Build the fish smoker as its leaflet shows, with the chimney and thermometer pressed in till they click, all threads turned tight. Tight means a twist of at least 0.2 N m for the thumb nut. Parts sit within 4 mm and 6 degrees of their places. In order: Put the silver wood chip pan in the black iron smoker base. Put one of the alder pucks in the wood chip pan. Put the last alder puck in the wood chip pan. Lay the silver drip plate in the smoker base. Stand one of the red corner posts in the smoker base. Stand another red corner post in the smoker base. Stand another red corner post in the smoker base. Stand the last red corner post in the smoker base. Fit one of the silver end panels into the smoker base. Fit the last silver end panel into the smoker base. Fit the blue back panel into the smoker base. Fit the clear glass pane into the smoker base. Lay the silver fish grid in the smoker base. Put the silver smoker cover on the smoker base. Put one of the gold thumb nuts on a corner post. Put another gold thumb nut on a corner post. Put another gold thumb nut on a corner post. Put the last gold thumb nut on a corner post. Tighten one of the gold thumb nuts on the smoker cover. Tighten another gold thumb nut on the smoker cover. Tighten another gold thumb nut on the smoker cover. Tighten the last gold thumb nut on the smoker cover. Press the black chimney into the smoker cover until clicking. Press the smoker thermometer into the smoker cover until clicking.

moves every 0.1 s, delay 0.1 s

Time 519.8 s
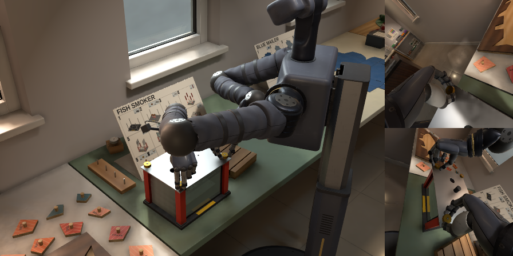C532 R526719558499600500402499482017t515530624i524561625m506563625r490542556l478542551e528688639 L487719520500600500480500598017t515468624i524437625m506435625r490457556l478458551e491645473

R500499501500485500500t500502500i500499500m500499500 L503499499500486500500t499498500i500501500m500501500
R500500501500476500500t500499500i500501500m500501500 L503500499500476501500t500501500i500499500m500499500
R501500501500468500500t499498500i500503500m500503500 L502500500500468501500t500502500i500497500m500498500
R501500501500458500500t499497500i500504500m500504500 L501500500500458501500t500502500i500496500m500496500e506503490
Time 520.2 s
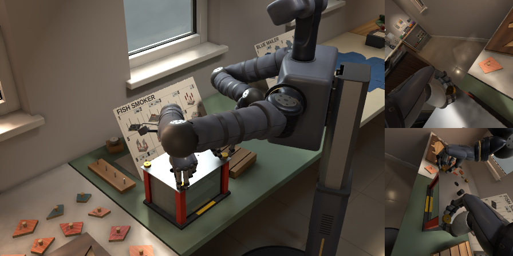C532 R526719558500600500408500462020t516528625i524562626m506563626r490542556l478542551e529685646 L488719519500600500461500592020t516470625i524436625m506435625r490457556l478458551e491646472

R501500501500452499500t499496500i500506500m500506500r500500501l500500501 L500500499500452501500t500505500i500495500m500495500r500500501l500500501
R500500501500451499500t499496499i500507499m500505499r500500503l501498503e506467532 L499500499500452500500t500505499r500500503l501502503
R500500500499454500500r500499503l500499503e502464522 L499500498500454500500t500505499r500501504l500501503
R500499499499456500500i500502500m500502500r500498507l501498505 L500500498500457500500t500502500r500502507l501502505
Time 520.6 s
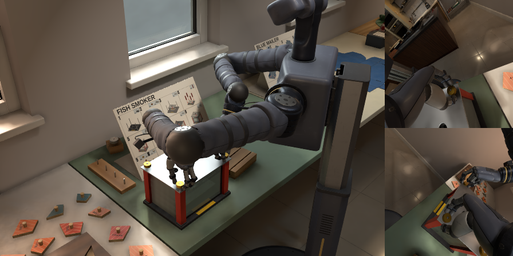C532 R527719559500600501451501413030t515524625i524568625m506569625r490542557l478541552e532675660 L488719520500600500412500548030t515475624i524431625m506430625r490458557l478459552e495648466

R500499500499458499500r500499505 L500500499500459500500l500501503
R499499500498459499500l500500503 L500500500500459500500r500500503e520503478
R499499500499457499500r500500502l500500502e494513485 L500500500500457500500r500500502l500500502
R500499499500454499500r500500502l500500502 L500500499500455501500r500500502
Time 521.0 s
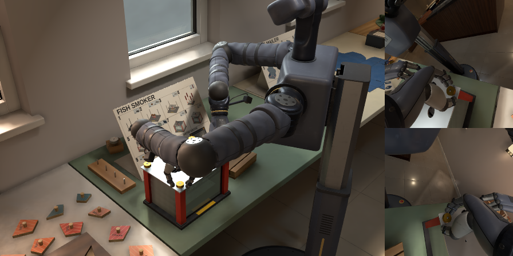C532 R526719559500600500512500401033t515523624i524571625m506571625r490541563l479539557e531666661 L488719519500600499401500485033t515477624i524430625m506429625r490459564l478461556e503650457

R501500499500451499500 L501500499500452501500
R500500499500448500500r500500501 L501500499501449500500l501500502
R500500499500445500500r500500501 L501500499501447500500r500500501
R500500499500445500500 L501500499500446501500
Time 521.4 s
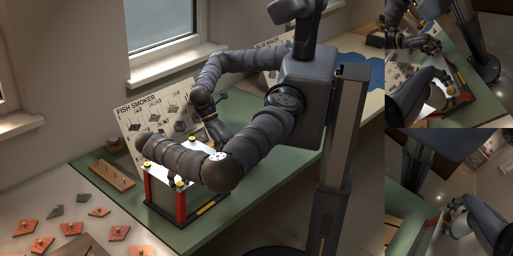C532 R526719559500600500575500434033t515523624i524571625m506571625r490540565l478539559e525672648 L488719519500600499436500423033t515477624i524430625m506429625r490459565l478461558e518653445

R501500499500447500500e487491451 L501499500500447501500
R501500500501450500500 L501499500500451501500
R500500500501453501500 L501500500500454501500e536509490
R499500500501458501500 L501500501500458501500
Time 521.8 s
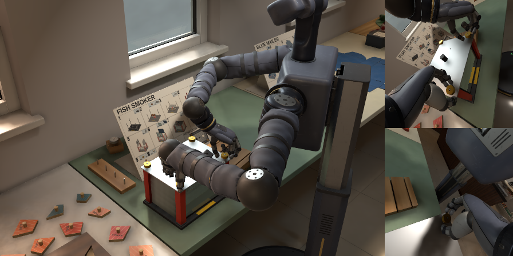C532 R526719559501600499600499508033t515523624i524571625m506571625r490540566l478539559e520669628 L488719519501600499509499400033t515477624i524430625m506429625r490459566l479461560e537657436

R500500500501463501500 L501499502501463500500
R500500501501471501500e499491481 L501499502501471500500
R500500501501481501500 L500500501500480500500e505504499
R500500500500491500500
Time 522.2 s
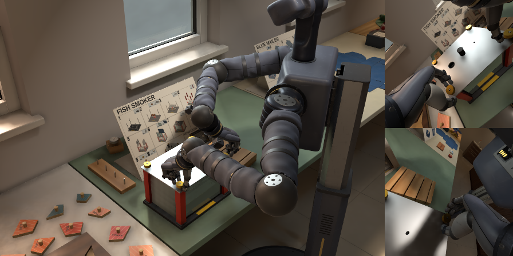C532 R526718558500600500581500559033t515523624i524571625m506571625r490540566l478539559e519666617 L488719519500600500560500420033t515477624i524430625m506429625r490459566l479461560e546658434

R500500500500497500500 L500500500500497500500
hold
hold
R500500500500501500500t500504500i500495500m500495500 L500499500500501500500t500495500i499504500m500505500
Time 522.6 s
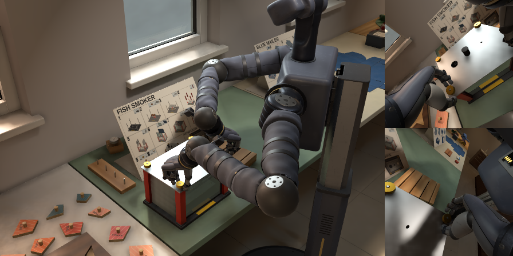C532 R526719559500600500575500566033t515523624i524571625m506571625r490540566l478539559e519665615 L488719519500600500567500426033t515477624i524430625m506429625r490459566l479461560e546659434

R500500500500502500500 L500499501500502500500
Ri500494500m500495500 L500500501499502500500t500495500i500504500m500505500
R500500500500503500500t500503501i500494500m500495500 L500500500499503500500t500495500i500504500m500505500
R500500500500508500500t500503501i500494500m500495500 L500500500500508500500t500496500i500504500m500505500
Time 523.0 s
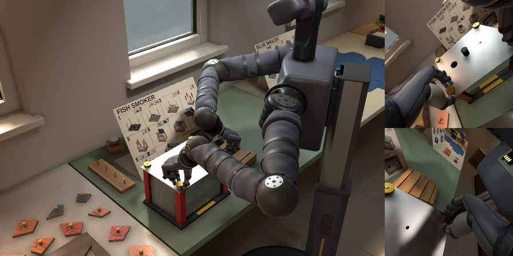C532 R526719558500600501577499564025t515526624i524566626m506566625r490540566l478539559e519666615 L488719519500600500565500424024t515473624i523434625m506434625r490459566l479461560e546659434

R500500500500514500500t500504500i500499500m500494500 L500500500501514500500t500498500i500504500m500501500
R500500500500523500500t500506499m500500499 L500500500500523500500t500497499i500501500m500502499
R499501500500531500500i499495499m500497499e501505521 L500500500500531500500t500491497i499503499m500504498r500500497l500500498
R499501501499538500500t502510497i499492498m500494497r500500498l501500498 L500501500500538500500t501486496i499505498m500507497
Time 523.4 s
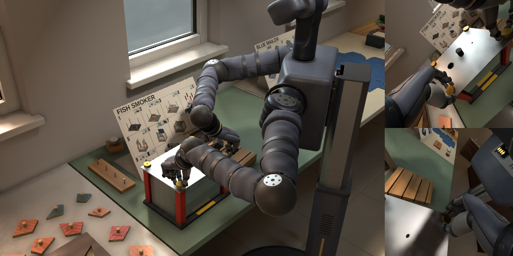C532 R526718559500600501589499546020t514528625i524564626m506564626r490540566l478539559e520667619 L488718519500600500547500412020t515471625i524436626m506436626r490459566l479461560e544658434

R500500501499542500500t503514496i498489497m499490496r500500497 L500500500500543500500i499506498m500507497l501500497
R500500501500547500500l501500497e507507541 L500500501500547500500t500487496i499507498m500508497r500500497
R500500501500552500500r500500497 L500500501500552500500l501500498
R499500501499554500500r500500497l501500498 L500500501500554500500r500500497l500500498
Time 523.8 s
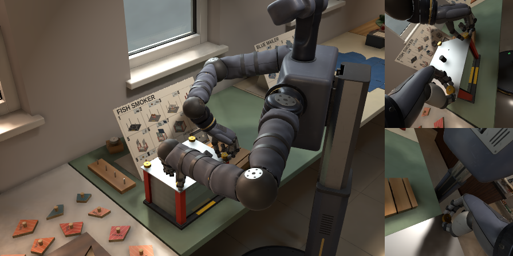C532 R526719559500600501599500486018t515530624i524562626m506563625r490540563l479539557e521670633 L488719519500600500487500401018t516469624i524436625m506437625r490460563l479461557e532656437

R499500501499554501500m500492497l500500498e516501549 L500500501500554499500r500500497l500500498e453489528
R500500501499553501500r500500497l500500498 L500499501500553499500
R499500501499551500500 L500499501500551500500t500486496m500506498r499500497l500500498
R499500501499548500500r500501497l500501498 L500500501500548500500e466491530
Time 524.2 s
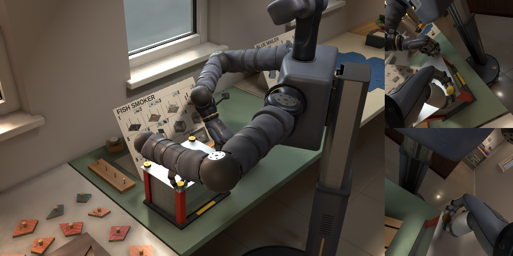C532 R526719559500600500558500419018t515530624i524562626m506563625r490540560l479540554e527671653 L488719519500600500419500441018t516470624i524437625m506438625r491460560l479461554e512652448

R500500501500545501500 L500500501500545501500
R500500501500543501500e508500513 L500499501499543501500r500499498l500499498
R500500501500542501500t501514496r500501498l500501498 L501500501499542500500
R500500501500542501500 L500500501500542500500
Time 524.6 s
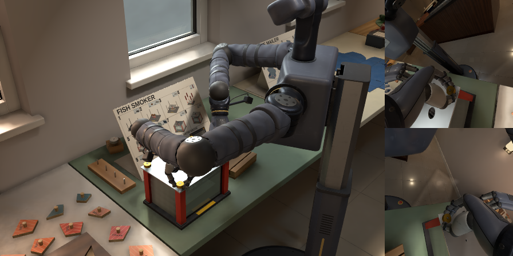C532 R526719559501600500493500400018t515530624i524562626m506563625r490541558l478541553e532669662 L488719519500600500400500506018t516470624i524437625m506438625r490460557l479460552e500649460

R500501501500544500500 L500500501500543501500t498486496r500498499l500499499e486496519
R500500500500548500500r500502499 L501500501500548501500
R500500500500549501500 L501500501500549501500e490495516
R500500500500545501500 L501500501500545501500
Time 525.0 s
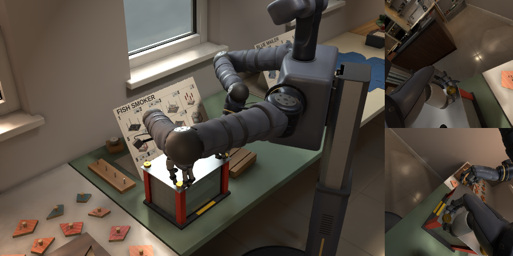C532 R527719559501600500433500426018t515530624i524562626m506563625r490542556l478541551e531677658 L488719519500600500425500566018t517470624i524437625m506438625r490458556l478459551e493648469

R500500500500538501500 L501500500500537501500
R500500500501528500500 L501500500500528500500e498495505
R500500501501518500500 L501500501500518500500
R500500501501509500500t501511497i499494498m500495498 L500500501500509501500
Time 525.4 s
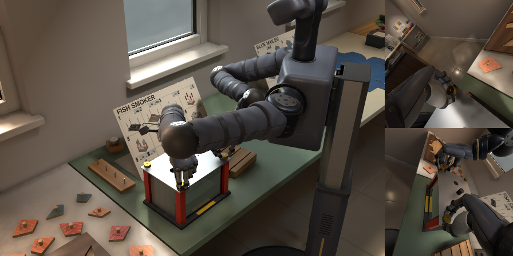C532 R526719558500600499404500474018t514529624i524561626m506563625r490543556l478541551e528685642 L488719519501600500472500596018t517470624i524437625m506438625r490457556l478459551e491646472

Rt501510497
Rt501512497 Lt497488497i499505499m500505498
Lt497491498i499504499m500504499
Rt502513497m500494498
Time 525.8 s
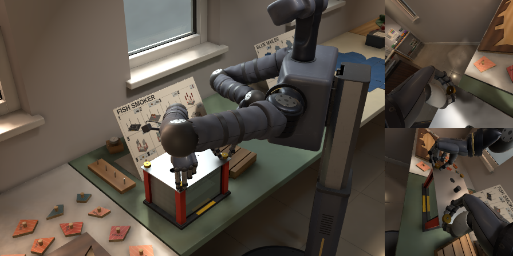C532 R526719558500600500402500482018t514529624i524561626m506563625r490543556l478541551e527686639 L488719519500600500480500598018t516469624i524436625m506437625r490457556l478459551e491645473

R501500501500499500500t501512497m500495498 L501500500t498492498i499504499
R500500501500494500500t501505499i500498499m500498499 L501500500500495500500t499497499i500502499m500502499
R500500501500488500500t500499500i500501500m500501500 L501500500500488500500t501500500i500499500m500499500
R500500501500479500500t500498500i500502500m500502500 L501500501500478500500t500501500i500498500m500498500
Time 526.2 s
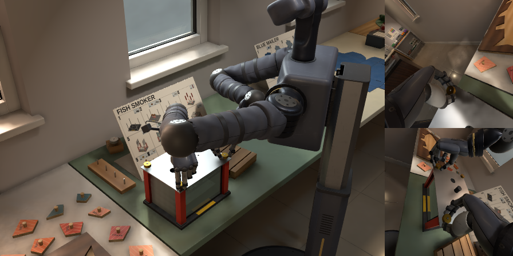C532 R526719559500600500402500478018t515529624i524562626m507563625r490543556l478541551e528686641 L488719519500600500477500597019t515470625i524436625m506437626r490457556l478459551e491645472

R501500500500470500500t499497500i500503500m500503500e505484534 L500500501500470500500t500502500i500497500m500497500
R501500500500460500500t499496500i500503500m500504500 L499500500500461500500t500504500i500496500m500496500
R501500501500452500500t500496500i500508500m500506500r500498504l500500502 L499500499500453500500t500506500i500495500m500494500r500500503l500501503
R500500501499451499500l500499503e509471534 L500500499500452500500t500504500r500501503e510503482
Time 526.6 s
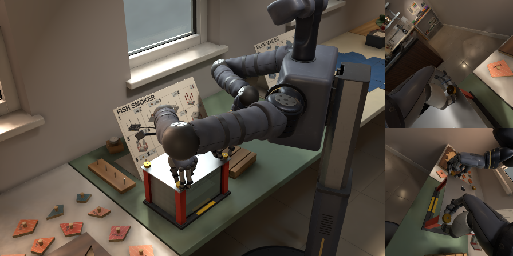C532 R526719559500600501421500439025t515525625i524565626m507566625r490543556l478541551e530679653 L488719520500600500438500578025t515473625i524433625m506434626r490457556l478459551e492647470

R500499500499453499500i499505500r500498507l501498506e503463522 L500500499500454500500r500502507l501502506
R500499500499456499500i500501500r500500504l500499503 L500500499500457500500r500501504l501501503
R499499500499459499500r500500504 L500500499501460500500r500500504
R499499499498461500500l500500502 L500500499501461501500r500500502l500500502
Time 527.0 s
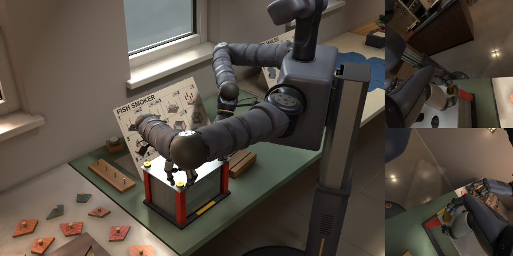C532 R527719559500600501479501402033t515523625i524572626m507570625r490541562l478540556e531666662 L488719519500600499402500520033t515477625i524429625m506429626r490459562l479461556e498649462

R499499499499459500500i500499500r500500502e495516488 L501500500500459500500r500500502e522502475
R500500499500455499500r500500502e493527479 L501500500500456500500r500500502
R501500499500452499500l500500502 L500499500500453500500r500500502l500500502
R500500499500449500500r500499501 L500500499500450500500
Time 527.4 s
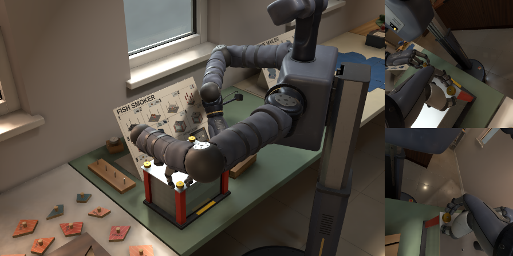C532 R526719559500600500540500408033t515523625i524571626m507571625r490541565l478540558e529669657 L488719520500600499409500458033t515477625i524429625m506429626r490459564l478461558e508650452

R500500499500446500500l501500501 L501500498500447501500r500501501
R500500499500445500500e484497451 L501500499500446501500l501500501
R500500499500446500500 L502500500501447501500
R500500500501449501500 L502500500501450501500
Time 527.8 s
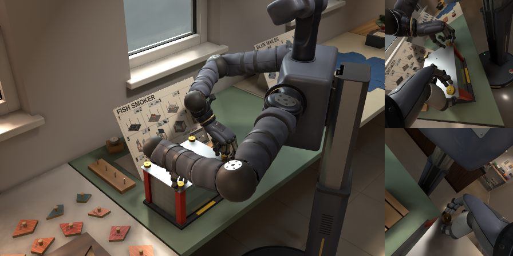C532 R526719559501600499593499464033t515523625i524571626m507571625r490540566l479540559e523671639 L488719519500600499466499406033t515477625i524429625m506429626r490460566l478461559e526655440

R500500501501452501500e493489459 L501499500500453500500
R500500501501456501500 L500499501500457500500e529505492
R500501500501461501500 L501500501500461501500
R499501500501469501500 L501499501500469501500
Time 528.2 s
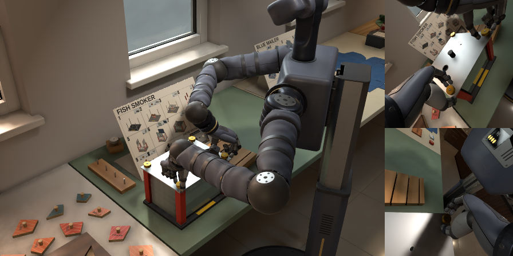C532 R526719559501600499594499535033t515523625i524571626m507571625r490540566l479540559e520668622 L488719519501600500536500407033t515477625i524429625m506429626r490460566l479461560e542658434

R500500500501477501500 L500499501500477500500
R500500500500488500500 L499500501500487500500
R500500500500496500500
hold
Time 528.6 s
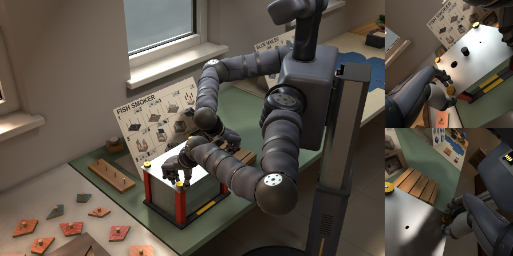C532 R526719558500600500576500565033t515523625i524571626m507571625r490540566l479540559e520666615 L488719519500600500566500425033t515477625i524429625m506429626r490460566l479461560e545658434

hold
R500500501500501500500t500504500i500495500m500496500 L501500500t500496500i500503500m500504500
R500499501500502500500t500506500i500494500m500495500 L502500500500501500500t500494500i500505500m500506500
Ri500494500m500495500 L501500500500502500500
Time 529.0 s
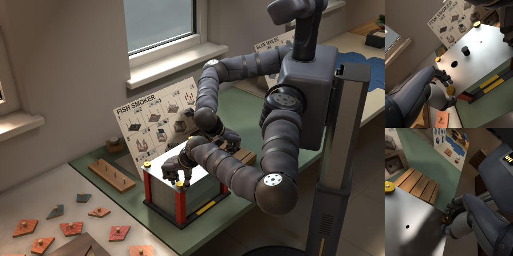C532 R526719559500600500576499565032t515523625i524570626m507570625r490540566l479540559e520666615 L488719519500600500566500425032t515476625i524430625m506430626r490460566l479461560e546658434

R500500500500502500500t500505500i500494500m500494500 L500499501500503500500t500495500i500505500m500506500
R500500500500508500500t500505500i500494500m500494500 L500499500500507500500t500495500i500505500m500501499e499502501
R500500500500515500500t500505500i500498500m500499500e500501509 L500500500500514500500t500498500i500505500
R500500500500523500500t501505498i499496498m499497498 L500500500500523500500t500501499i500505500
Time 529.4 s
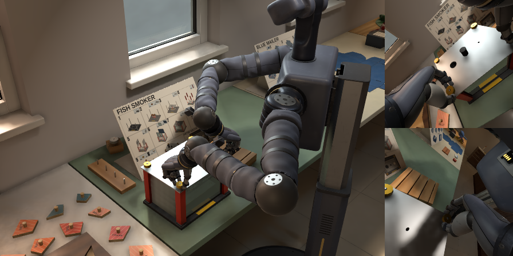C532 R526719559500600500580499560020t515529625i524563626m507565626r490540566l479540559e520666616 L488719519500600500562500421020t515471625i524436625m506435626r490460566l479461560e546658434

R500500500500531500500t502510497i498494498m499495497r500500497l500500498 L500500500500531500500t500494498i499502499m500505499l500500499e487500504
R500501500500538500500t502514495i498491497m499492496 L499500500500538500500t500488496i499504498m500507498r500500497l500500498
R500500500500542500500t502512497i499493498m500494498l500500497e504506534 L499500500500543500500t501483496i499505498m500508498l500500497
R500500501499547500500t502511497r500500497 L499500500500548500500t500484496i499506498r500500497
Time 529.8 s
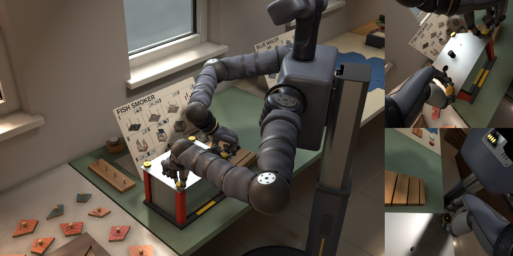C532 R526719559500600501598500520018t515530624i524563626m506564625r490540564l479540557e520669625 L488719519500600500522500402018t516470624i524437625m506436625r490460565l479461559e540658435

R500500501499551500500l501501498 L499500500500552500500r500500497l501499497
R500500501500553500500t501511497i498493498m500495498r500500497l501501498e513504548 L499500501500554499500r500500497
R500500501500554500500t501512497i498492498r500500497l500501498 L499500501500555499500t499486495r500500497l501499498
R500500501499553500500t501513496i498492497m500494498l500500498 L500500502500554500500r500500497l500500498
